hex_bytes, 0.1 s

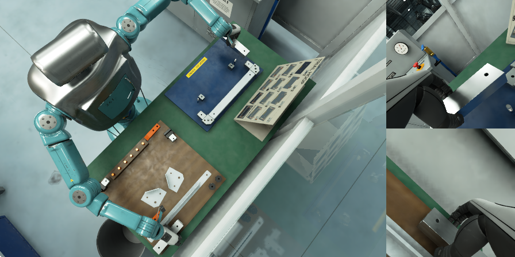R -97 1170 -234, 0 100 0, 75 0 -67, 53, tips 15 13 125, 21 81 125, 4 80 126. L 209 1084 741, 0 100 0, -68 0 -74, 34, tips 14 -22 124, 20 -71 125, 3 -72 125. Base. Camera 1201, 0 97 23, 100 0 0

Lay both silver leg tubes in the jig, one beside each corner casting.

80080080080080080075B7FF8158008047E58008007F1801800800800800800800CCE800800800800800800800800800800800800
